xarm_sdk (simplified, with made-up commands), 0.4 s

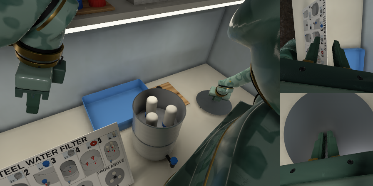R 284 -682 40, 18 -42 -89, -93 -38 -1, 7. L 416 192 521, 26 33 -91, 88 -46 9, 28. Base. Camera 91 196 784, 51 -51 -69, -68 -73 3
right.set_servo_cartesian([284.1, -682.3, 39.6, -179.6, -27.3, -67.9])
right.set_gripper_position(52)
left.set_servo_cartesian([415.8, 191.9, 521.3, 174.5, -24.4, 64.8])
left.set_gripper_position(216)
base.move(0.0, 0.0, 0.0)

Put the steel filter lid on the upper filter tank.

right.set_servo_cartesian([283.9, -682.3, 104.0, -179.5, -27.3, -68.0])
right.set_gripper_position(0)
left.set_servo_cartesian([416.0, 192.0, 521.2, 174.5, -24.3, 64.8])
